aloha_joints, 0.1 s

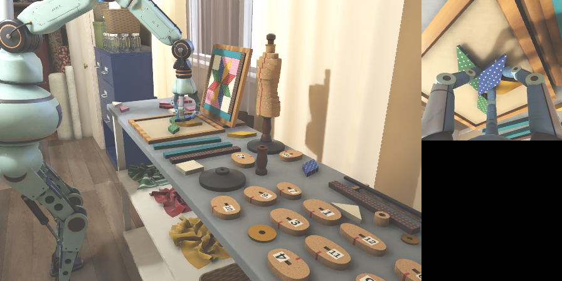R joints 30 51 78 5 45 34, 505 -301 35, 0 0 -100, 40 -92 0, 45, tips 0 -31 147, 27 15 147, -26 15 146. Torso joints 286. Base. Camera 25 -1521 394, 41 85 -33, 90 -44 -1
[0.517, 0.891, 1.354, 0.083, 0.790, 0.589, 0.32, 0.000, -0.031, 0.147, 0.027, 0.015, 0.147, -0.026, 0.015, 0.146, 0.286, 0.000, 0.000, 0.000]

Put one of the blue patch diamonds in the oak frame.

[0.516, 0.891, 1.353, 0.082, 0.791, 0.589, 0.36, 0.000, -0.035, 0.147, 0.030, 0.017, 0.147, -0.030, 0.017, 0.146, 0.286, 0.000, 0.000, 0.000]
